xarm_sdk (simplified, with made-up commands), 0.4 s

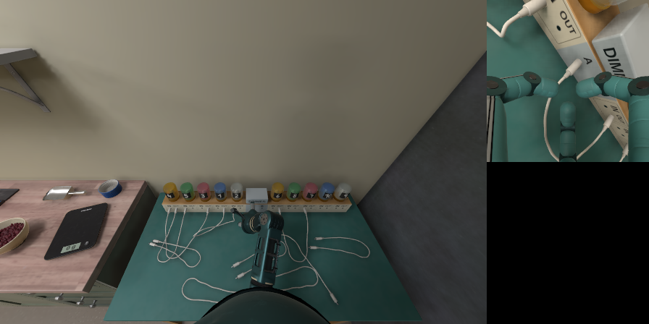R 514 107 70, 66 18 -73, 58 -74 34, 22, tips 0 -20 136, 16 10 136, -17 10 137. Base. Head 17 43. Camera 109 25 801, 70 22 -68, 30 -96 0
arm.set_servo_cartesian([514.1, 107.5, 69.5, 155.0, -36.2, 53.6])
arm.set_gripper_position(128)
arm.move_thumb(0.0, -19.6, 136.4)
arm.move_index(16.5, 9.5, 136.2)
arm.move_middle(-17.0, 9.8, 136.7)
base.move(0.0, 0.0, 0.0)
head.move(17.2, 42.9)

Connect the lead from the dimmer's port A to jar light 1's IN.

arm.set_servo_cartesian([498.1, 81.5, 77.4, 156.5, -35.4, 38.0])
arm.move_thumb(0.0, -19.8, 136.7)
arm.move_index(16.0, 9.1, 136.0)
arm.move_middle(-16.8, 10.1, 137.1)
head.move(17.1, 42.9)
